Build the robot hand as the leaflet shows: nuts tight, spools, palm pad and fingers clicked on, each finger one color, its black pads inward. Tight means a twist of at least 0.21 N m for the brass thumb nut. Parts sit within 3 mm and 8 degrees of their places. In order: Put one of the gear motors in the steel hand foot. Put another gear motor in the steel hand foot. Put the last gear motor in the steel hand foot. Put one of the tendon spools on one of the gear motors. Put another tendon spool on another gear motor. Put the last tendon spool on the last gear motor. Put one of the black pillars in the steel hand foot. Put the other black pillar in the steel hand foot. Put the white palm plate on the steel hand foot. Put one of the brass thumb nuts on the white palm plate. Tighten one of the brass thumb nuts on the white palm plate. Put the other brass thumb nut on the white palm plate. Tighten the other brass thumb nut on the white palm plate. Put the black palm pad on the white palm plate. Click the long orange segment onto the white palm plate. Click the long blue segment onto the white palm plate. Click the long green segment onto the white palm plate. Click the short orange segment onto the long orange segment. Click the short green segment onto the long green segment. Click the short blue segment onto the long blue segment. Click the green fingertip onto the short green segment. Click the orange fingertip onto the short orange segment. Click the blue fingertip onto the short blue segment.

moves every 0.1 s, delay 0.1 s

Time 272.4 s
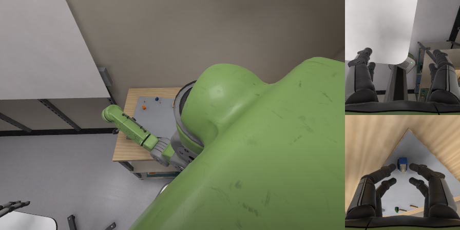C555 R440686348521597515442500582021t519483647i518519647m482520646r482480646e491636297 L354647232500600500504500600126t518574647i518426647m482426647r482574647e423610209 E444555

R501500500t500500499i500500499m500495500r500505500
Rt500504499i500496499m500499500r500501500
R501501500t500510496i500486495m500492496r500508496
Rt500516494i500477491m500483492r500517492
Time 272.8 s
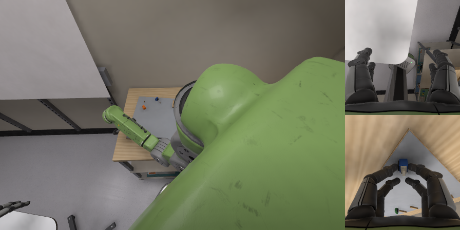C555 R440686348521597515442500581018t518484647i518518647m482514646r482487646e491636297 L354647232500600500504500600126t518574647i518426647m482426647r482574647e423610210 E444555

Rt500520491i500473487m500479489r500521489
Ri500474488m500486493r500514493
R501499500
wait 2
R501492500
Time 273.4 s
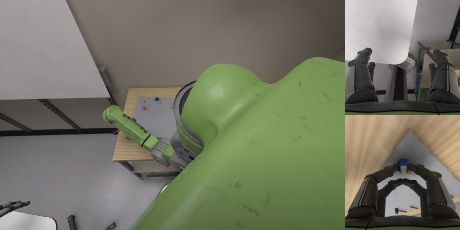C555 R440686348521597515442500581015t518485647i518517646m482506643r482495643e491636297 L354647232500600500504500600126t518574647i518426647m482426647r482574647e423610210 E444555

R501485501
R503483508500499500500
R507484516500498500500
R520484526500496500500
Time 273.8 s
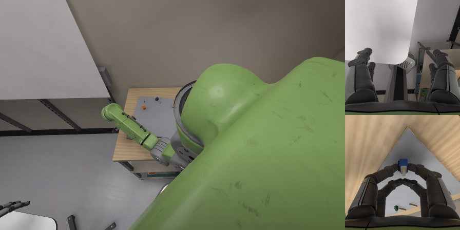C555 R440682350521597515441500581015t518485647i518517646m482506643r482495643e490634298 L354647232500600500504500600126t518574647i518426647m482426647r482574647e423610210 E444555

R534484532500494500500
R545484533500493500500
R552484531500493499500
R557484529501493499500
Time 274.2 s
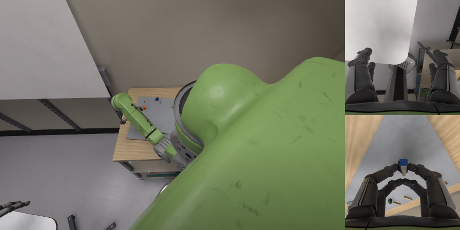C555 R455674364519597516434500575015t518485647i518517646m482506643r482495643e497633300 L354647232500600500504500600126t518574647i518426647m482426647r482574647e423610209 E444555

R560484526501493499500
R562484523500493499500
R564484520500493499500
R567484516501493499500
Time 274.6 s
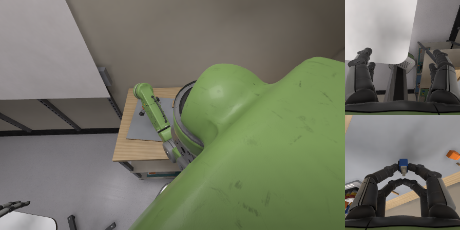C555 R481668375517597518426500568015t518485647i518517646m482506643r482495643e506633300 L354647232500600500504500600126t518574647i518426647m482426647r482574647e423610210 E444555

R569484513500492499500
R570484509500492499500
R569484506500493499500
R569485502500493499500
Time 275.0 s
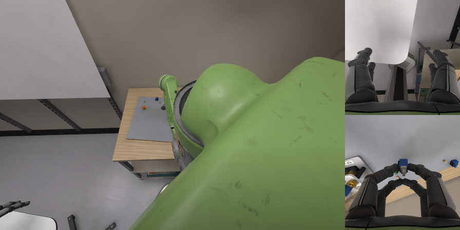C555 R506662380514597520420499560015t518485647i518517646m482506643r482495643e512632299 L354647232500600500504500600126t518574647i518426647m482426647r482574647e423610209 E444555

R568485498500493499500
R566484493501493499500
R564484489500493499500
R560483485500493499500
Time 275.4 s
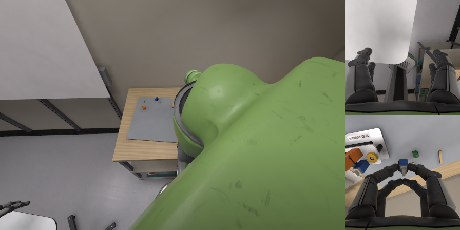C555 R538654379512597523413499549015t518485647i518517646m482506643r482495643e520629298 L354647232500600500504500600126t518574647i518426647m482426647r482574647e423610210 E444555

R552484482500494499500
R536488480500496499500
R520491482500497499500e502492491 Le500501500
R508495489
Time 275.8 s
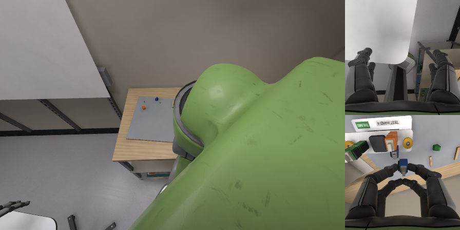C555 R557649372510597524409499542015t518485647i518517646m482506643r482495643e523626296 L353647232500600500504500600126t518574647i518426647m482426647r482574647e422610210 E444555

hold
hold
hold
R503505498
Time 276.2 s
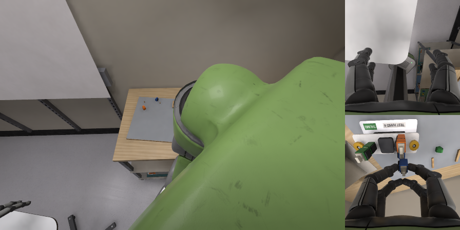C555 R558649371511597524409500541015t518485647i518517646m482506643r482495643e523627295 L353648232500600500504500600126t518574647i518426647m482426647r482574647e423611210 E444555

R504510497
R503511498
R501509498
R500507499
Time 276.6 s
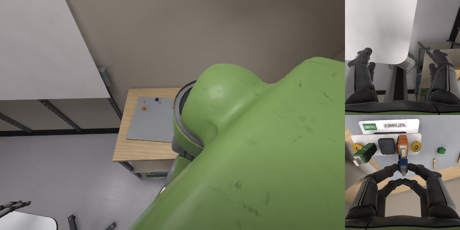C555 R559652370511597524409500542015t518485647i518517646m482506643r482495643e523629294 L353647232500600500504500600126t518574647i518426647m482426647r482574647e422611210 E444555

R500509498
R500511498
R500512498
R500512498
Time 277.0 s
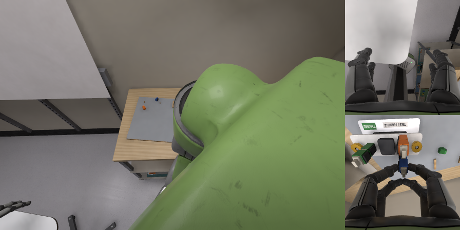C555 R559653371511596524409500541015t518486646i518517646m482506643r482495643e523630294 L353648232500600500504500600126t518574647i518426647m482426647r482574647e423612210 E444555

hold
R501500500
R501497501
R501497501
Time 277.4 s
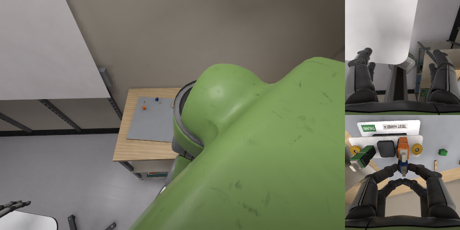C555 R559655370511597523409500542015t518486647i518517646m482506643r482495643e523629294 L353648232500600500504500600126t518574647i518426647m482426647r482574647e423611210 E444555

R501497500
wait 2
R501498500t500510496i500486495m500493497r500507497
R501499500t500501500i500499500m500499500r500501500
R501498500t500499500i500501500m500501500r500499500
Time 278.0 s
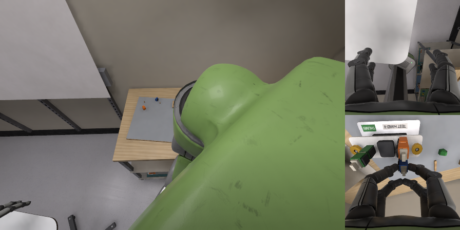C555 R558655370511597523409500541016t519485647i518517647m482506643r482494643e523629294 L353647232500600500504500600126t518574647i518426647m482426647r482574647e422611210 E444555

R501495500t500499500i500501500m500501500r500499500
R501483500t500498499i500502499m500502499r500498499
R500472500t500498500i500502500m500502500r500498500
R494474504500499500500t500492500i500508500m500512502r500488502
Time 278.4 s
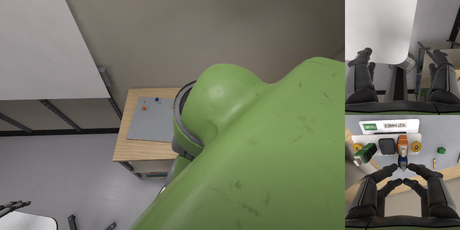C555 R558648370511597524409500542022t519482647i518520646m482508643r482492643e523626295 L353647232500600500504500600126t518574647i518426647m482426647r482574647e422611210 E444555

R486484509500498500500t500488500i500513500m500519503r500481503
R473499518500497500500t500487500i500513500m500521503r500479503
R463514527500495500500i500508500r500485502
R457533532500494500500i500503500m500508501
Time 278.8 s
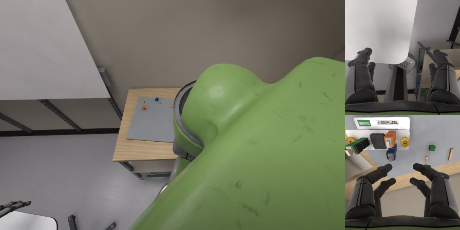C555 R548647378510597524407501537049t519468647i518533647m482529646r482471646e522626300 L353647232500600500504500600126t518574647i518426647m482426647r482574647e422611210 E444555

R454547533500494501500m500504500r500496500
R454550532501495501500m500502500
R458547529501495501500
R468545521501496501500
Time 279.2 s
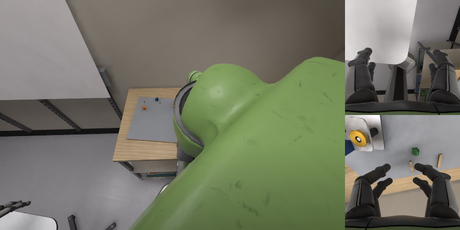C555 R529667391508597523405501530050t519467647i518534647m482533646r482467646e518633305 L354647232500600500504500600126t518574647i518426647m482426647r482574647e423611209 E444555

R479542513
R490526505502499501500
hold
R501500499
